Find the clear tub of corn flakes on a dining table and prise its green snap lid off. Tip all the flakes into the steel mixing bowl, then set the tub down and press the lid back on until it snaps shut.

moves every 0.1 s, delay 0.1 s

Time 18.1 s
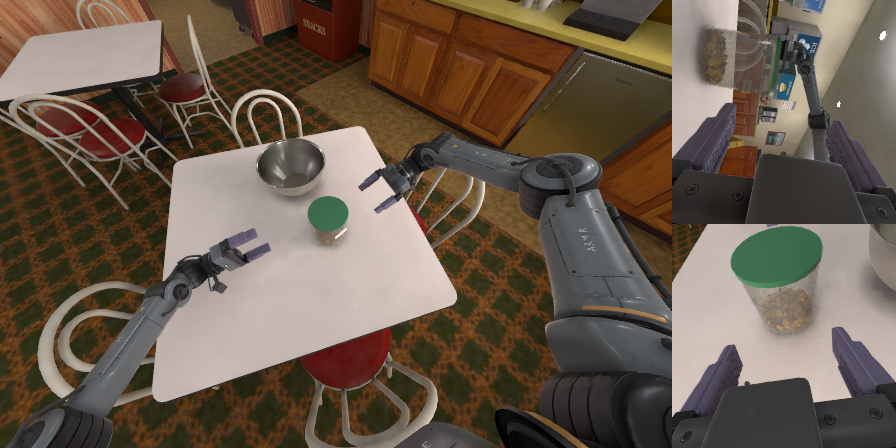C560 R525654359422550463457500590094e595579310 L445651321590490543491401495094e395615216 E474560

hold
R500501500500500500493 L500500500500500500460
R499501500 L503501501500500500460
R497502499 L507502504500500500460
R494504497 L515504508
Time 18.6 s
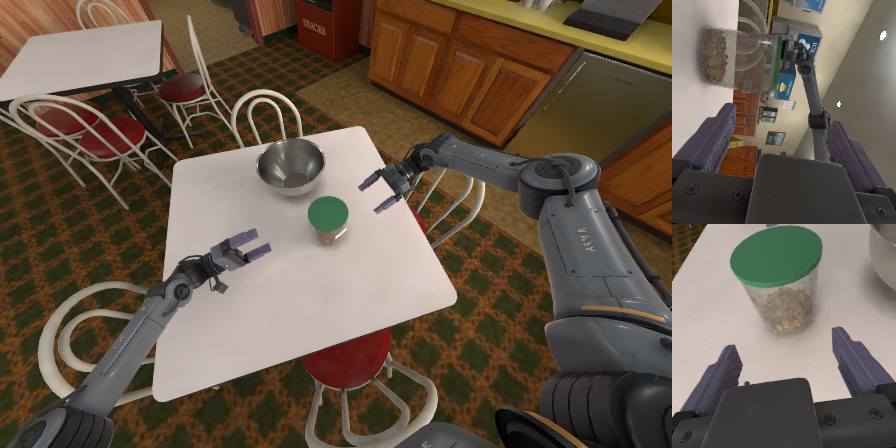C560 R524655359422550463457500590094e594579310 L446651321590490543491401496089e395616216 E474560

R492506496 L523507512500500500460
R489508495499499501500 L529509515500499500460
R486509493 L532509516500499500460
R486509493500500500500 L531508516500500500460
R488508494 L529508515500500500472
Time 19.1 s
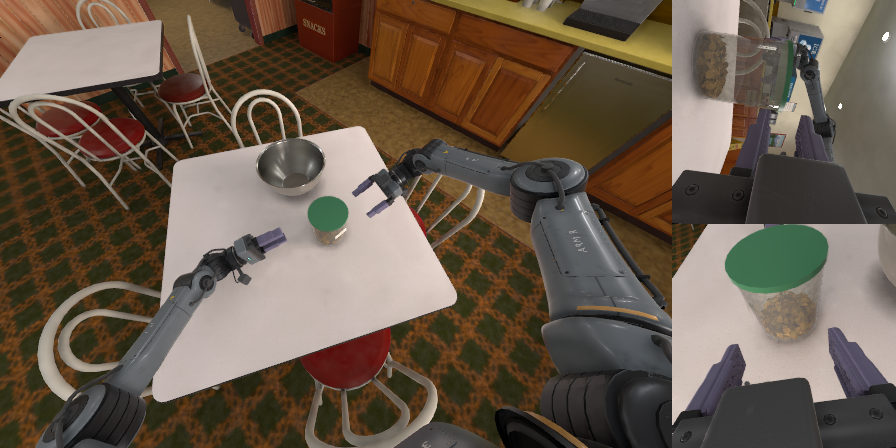C560 R518658356422549461456500590087e592582310 L460655328589489544490401495022e403619223 E474560

R491506496 L524507512
R494504497 L516505508
R496503498 L508503504
hold
hold
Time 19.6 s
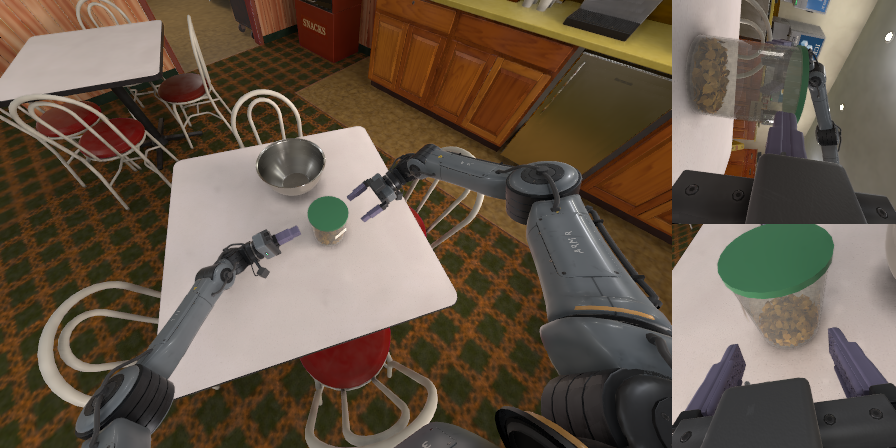C560 R515661355422550462456500590087e592584310 L469657333589489543490401495000e412621230 E474560

hold
R499500500 L501500501
R493500497 L505499503
R486500494 L509499506
R480499492 L513500509
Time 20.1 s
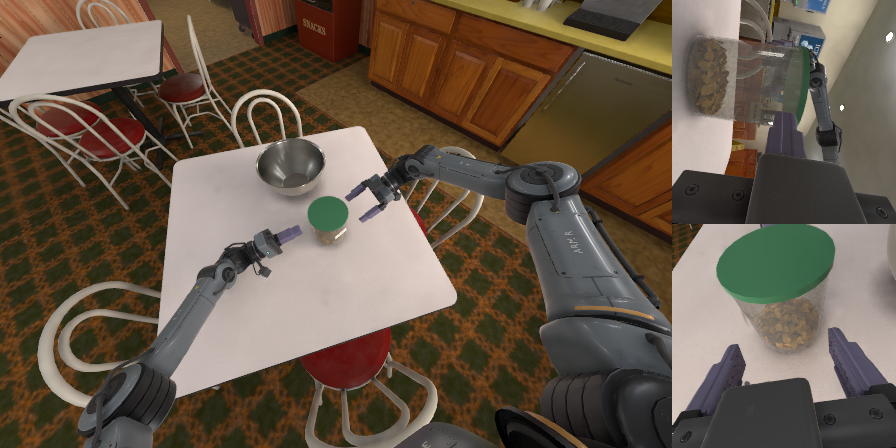C560 R512661354422550462456500590087e591584310 L471657334589489543490401495000e413621230 E474560

R477499491 L516500510
R481499492 L516499508
R485500492 L513499506
R487500493 L512499504
R488499493 L512498503
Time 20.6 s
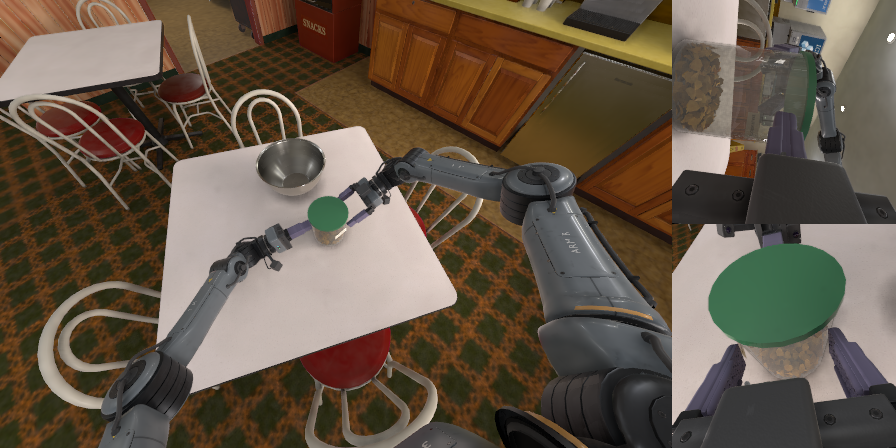C560 R502661350422550462456500590088e590585310 L479657338589489543490401495000e419621235 E474560

R487498492 L512498502
R485498491 L515497502500500500510
R485498491 L516496502500500500507
L516495502500501500509
L517495503
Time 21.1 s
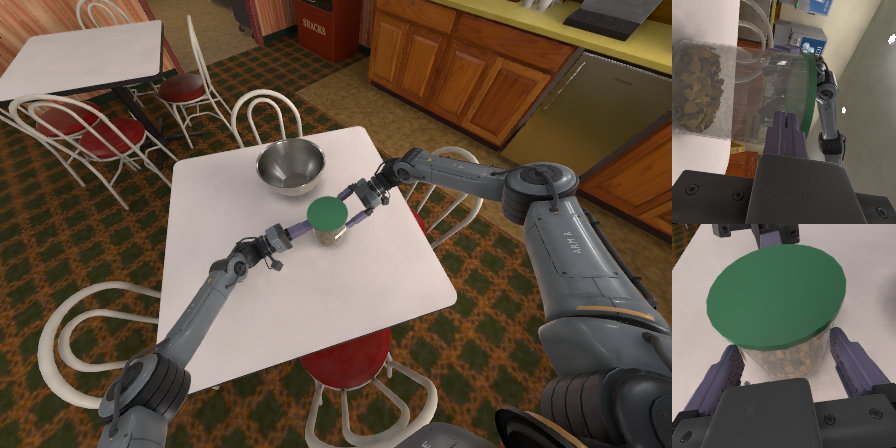C560 R502660349422551463457500590090e591585310 L478656338589490544491401495008e418621234 E474560

L517498503500500499504
L517496503
L517497503500501500506
L517496503
hold
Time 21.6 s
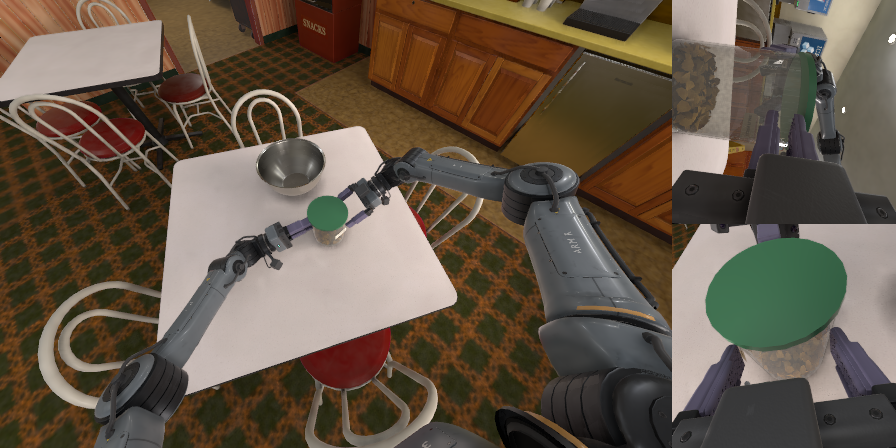C560 R502660349422551463457501591090e591585310 L478655338589490544491400496014e417621234 E474560

L517497502
hold
hold
R489499493 L513498502
R492500495499498502504 L510499502
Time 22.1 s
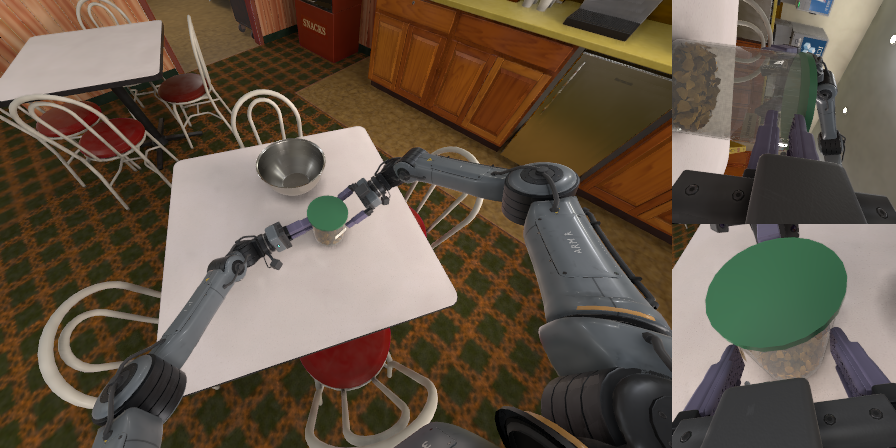C560 R502660349422551463457500590090e591585310 L478655338589491544492400496015e416620234 E474560

R496501498 L505500501
R500501500500499501500 L500502500
R502501500 L497505499
R504501501 L494507498500500500503
L490506496
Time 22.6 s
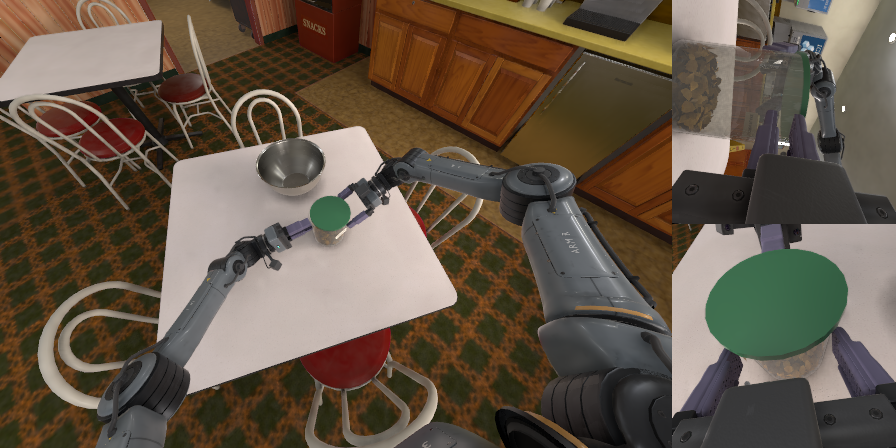C560 R502661349422550462456500590094e590585310 L478656338590490543491401496015e418621234 E474560

R501500501 L488502494
L489493495498500504500
L494485497496500507500
L499485500497500506500
L502490501498500504500
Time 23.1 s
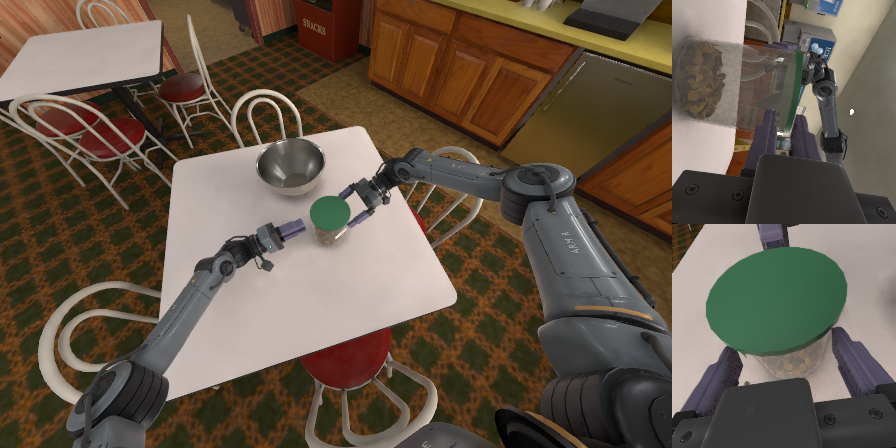C560 R503661350422550462456500590094e590585310 L473653336590497544497400499018e411618231 E474560

L503495501e494494500
L501498500e496496500
hold
hold
L505500502
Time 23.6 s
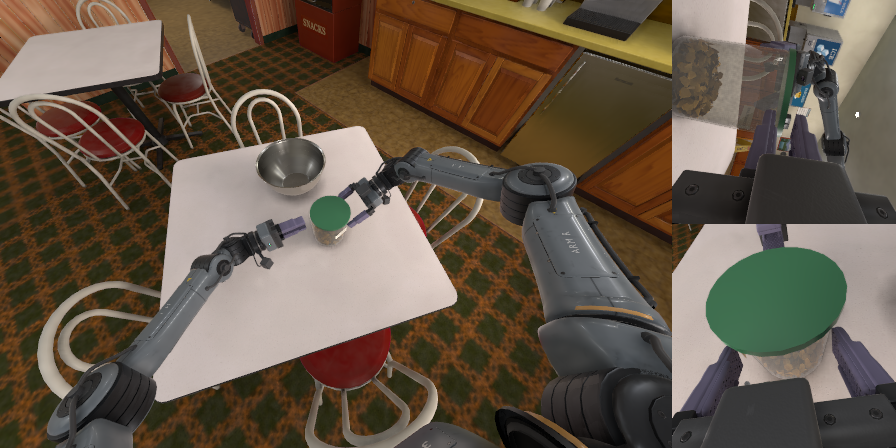C560 R503660350422550462456500590094e590585310 L474651336590500544500400500018e407615231 E474560

L510500504
L513500506
L513500506
L510500504
L506501503
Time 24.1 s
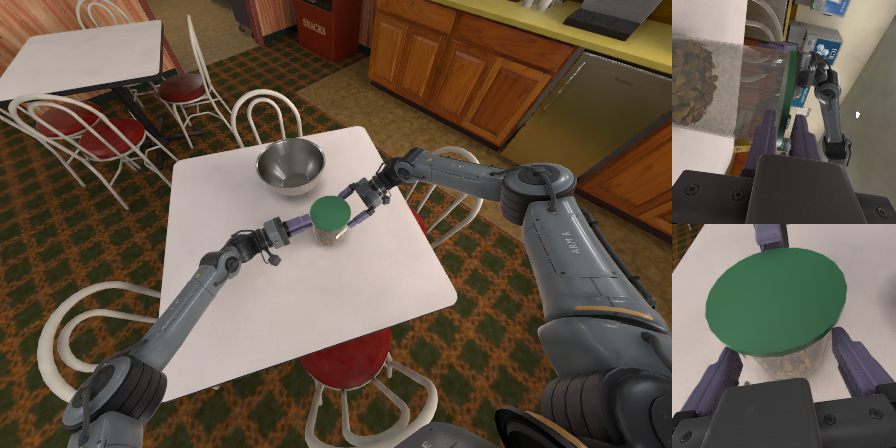C560 R503660350422550462456500590094e590585310 L480651338590500544500400500018e411616233 E474560

L503501501
hold
L502501500
L502501500500500500488
hold
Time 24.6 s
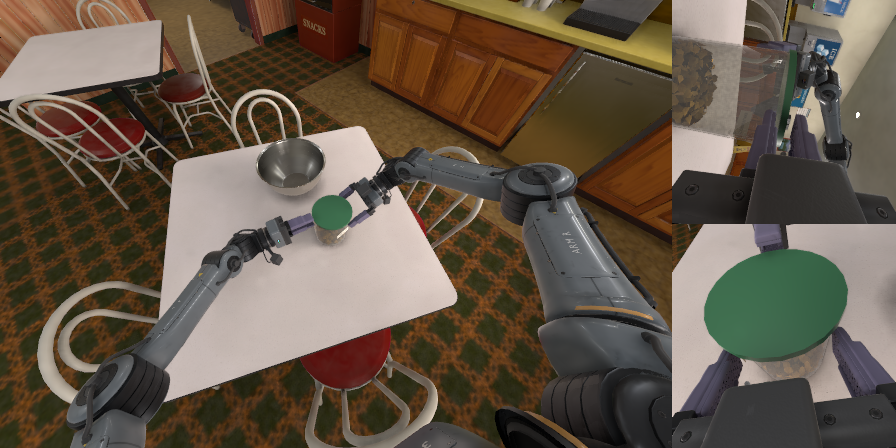C560 R503660350422550462456500590094e590585310 L480651339590500544500400500018e412616234 E474560

hold
hold
L501499500
L498495499
L496492498
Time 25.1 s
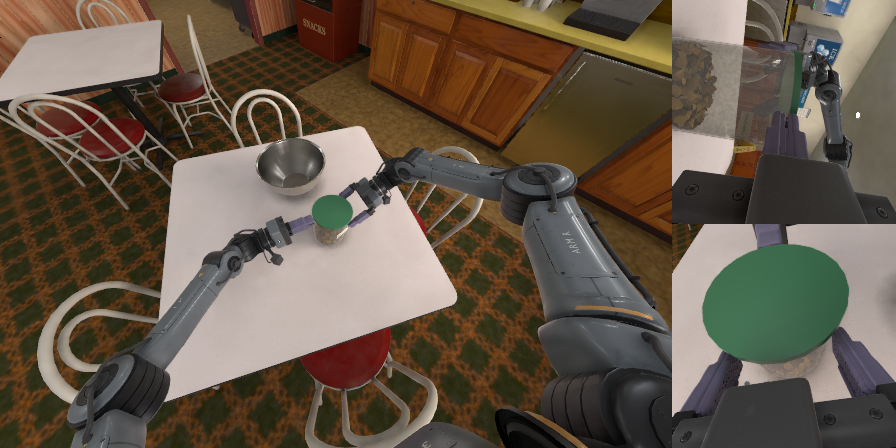C560 R503660350422550462456500590094e590585310 L480651339590500544500400500002e412616234 E474560

L494491498
L494491497
L496494498
hold
hold
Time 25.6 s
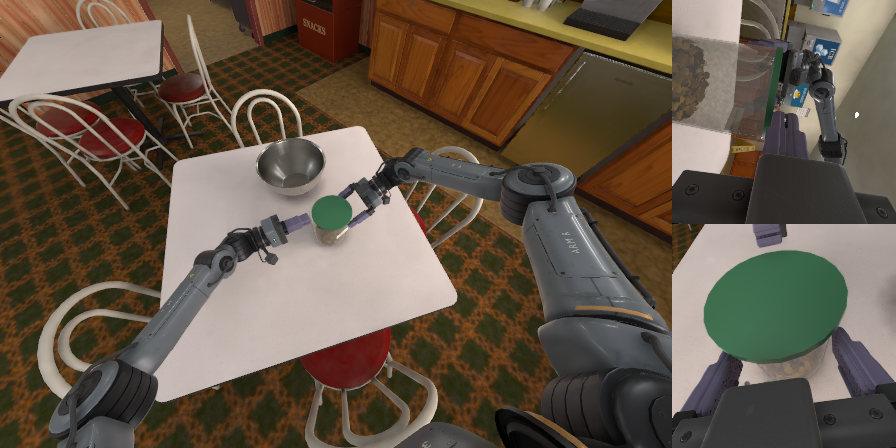C560 R503660350422550462456500590094e590585310 L478647338590500544500400500002e408615232 E474560

hold
R507498504 L498504499500500500516
R514496507500500500460 L494508497
R517490508500500500460 L493510497
R516484507500500500460e509486499 L494509498
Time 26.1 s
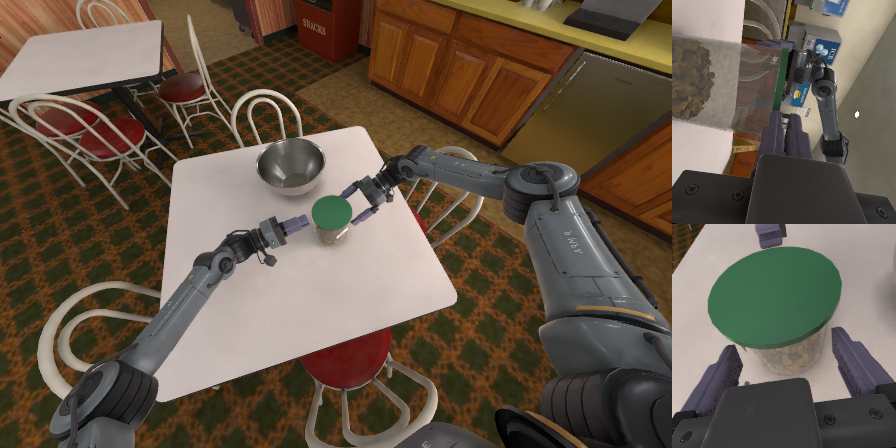C560 R507659352422550462456500590094e591584310 L476649337590500544500400500014e408615231 E474560

R513479506 L497505499
R508479504
R502486501500500500470
R496493498
R493497496
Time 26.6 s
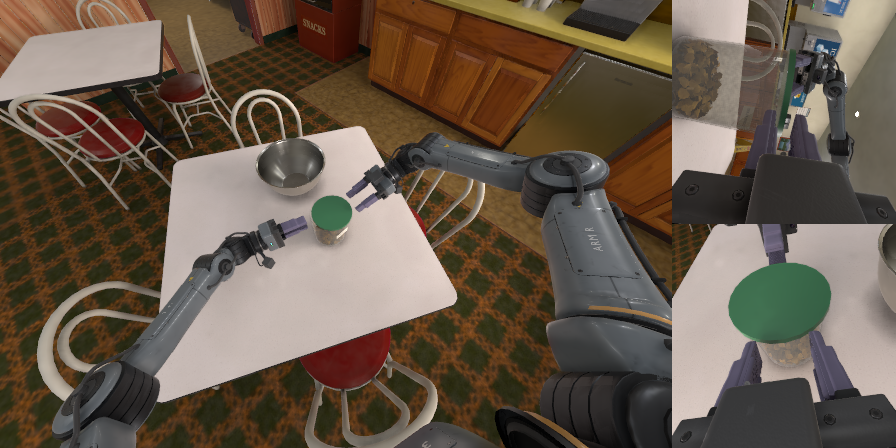C560 R511650354422550462456500590050e595578310 L475651336590500544500400500018e408616231 E474560

R492499496
R493500496
R493501496
R493501497
R494500498
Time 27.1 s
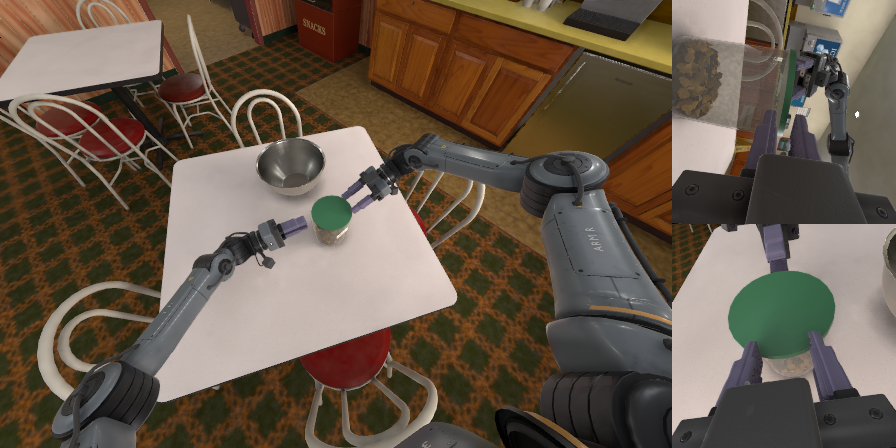C560 R507650352422550462456500590050e595578310 L475651336590500544500400500018e408616231 E474560

R499499500
R505498502
R509497504
R510497505 L500500500
R506499504
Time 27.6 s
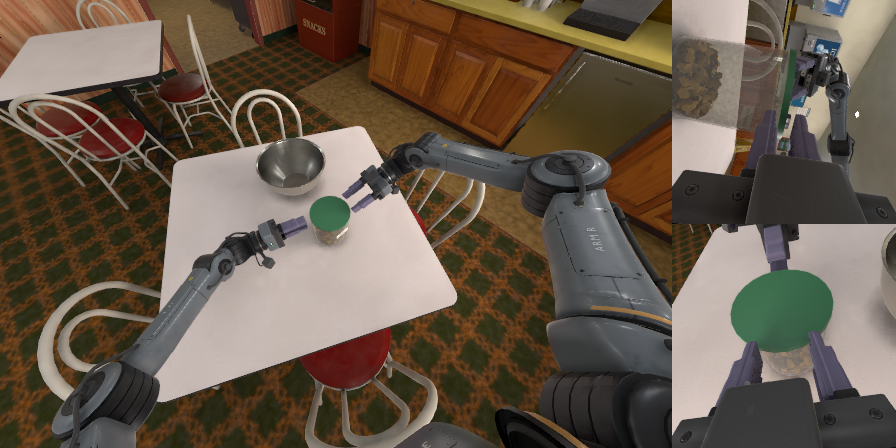C560 R509649352422550462456500590050e595577310 L475651336590500544500400500018e408616231 E474560

R502500501
hold
hold
R497500499
R494501497
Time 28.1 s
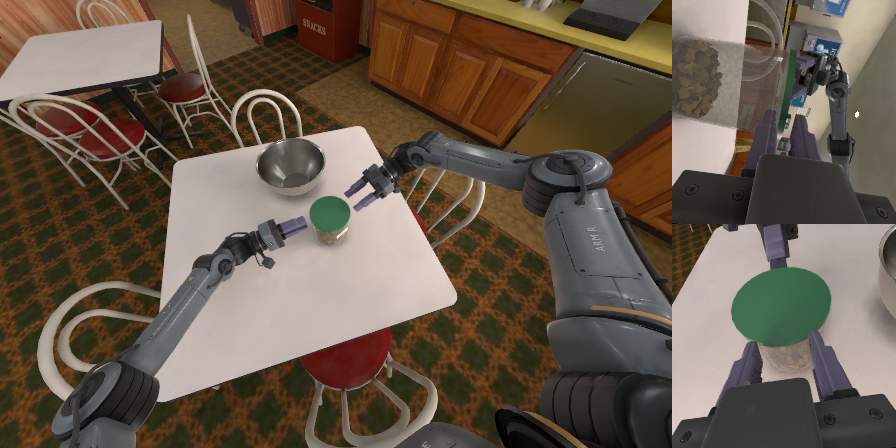C560 R510648353422550462456500590050e595577310 L475651336590500544500400500018e408616231 E474560

R491501495
R491501495
R492500496
R493500497
R495500498
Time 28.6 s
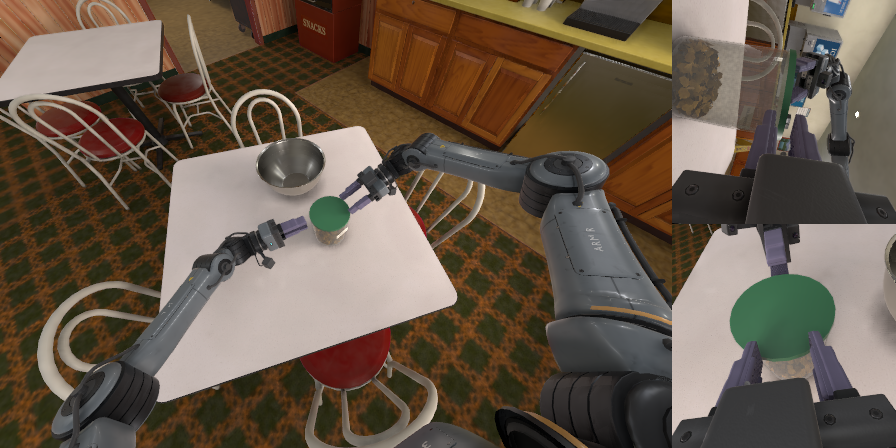C560 R505649351422550462456500590050e595578310 L475651336590500544500400500018e408616231 E474560

hold
R503500501
R508499504
R511498506
R511498505
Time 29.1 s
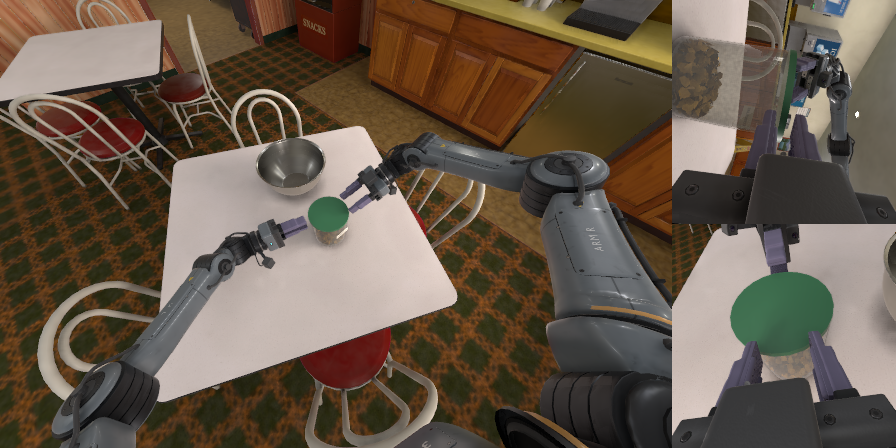C560 R507648352422550462456500590050e595578310 L475651336590500544500400500018e408616231 E474560

R506499503
hold
R500500500
hold
hold
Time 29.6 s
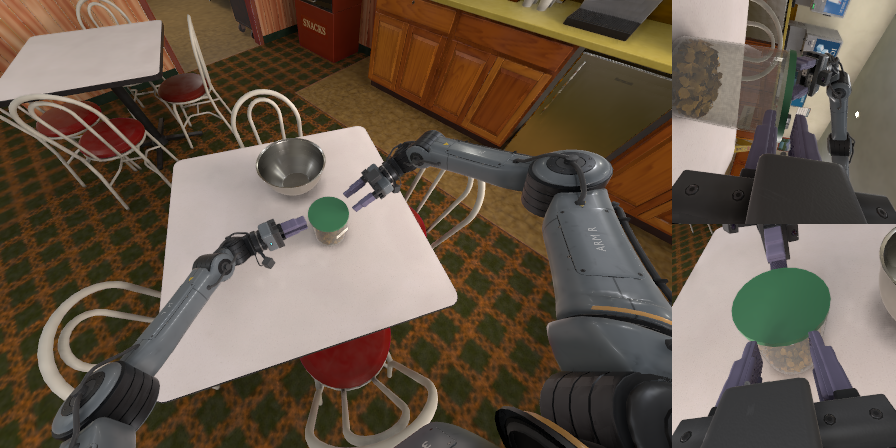C560 R509648353422550462456500590050e595577310 L475651336590500544500400500018e408616231 E474560

L503500501
L506500502
L508500503
L509500503
L507500502
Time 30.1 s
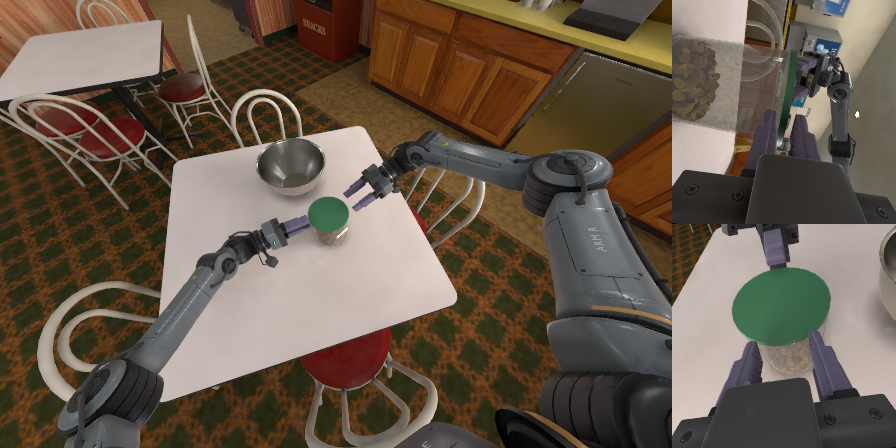C560 R509648353422550462456500590050e595577310 L478651337590500544500400500018e409616232 E474560

L504500502
hold
L500499500
L500499499500500500488
L500500500
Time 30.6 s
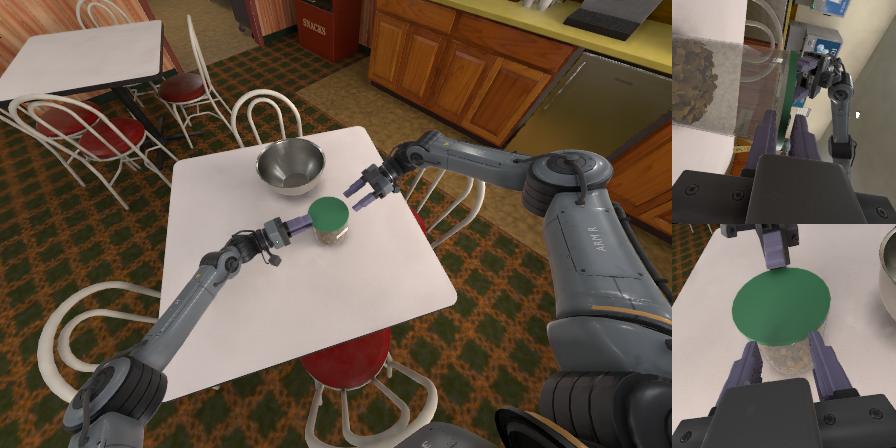C560 R509648353422550462456500590050e595577310 L479651338590500544500400500018e411616233 E474560

hold
L500500500
hold
hold
hold
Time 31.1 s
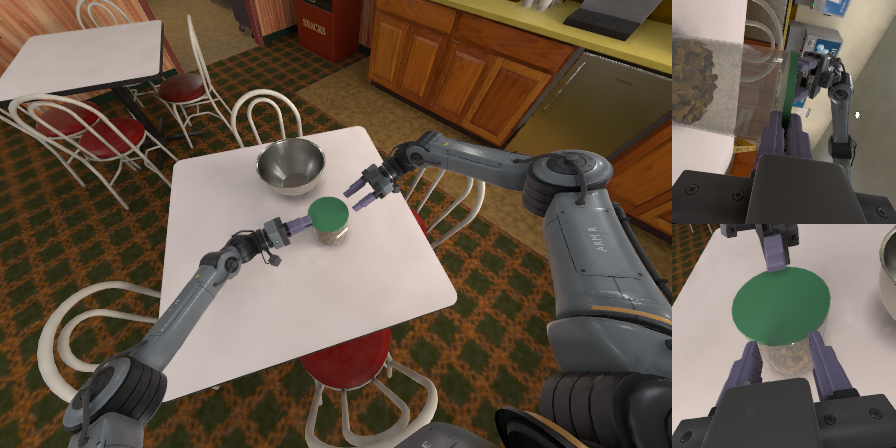C560 R509648353422550462456500590050e595577310 L479651338590500544500400500007e411616233 E474560

L497496499
L495492497
L494491497
L494492497
L496495499
